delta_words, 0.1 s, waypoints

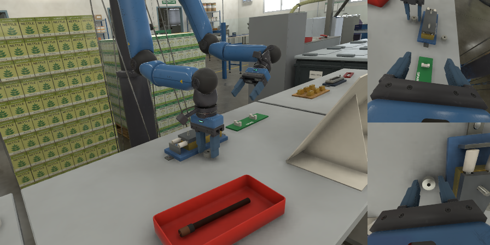R 48 368 706, 0 100 1, -70 -1 72, 44. L 215 262 957, -64 59 -50, -62 0 79, 80. Base. Camera 390, -3 35 94, 100 8 0

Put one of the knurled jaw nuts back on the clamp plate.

R down 7 tipaway 0 L left 1 B500500500
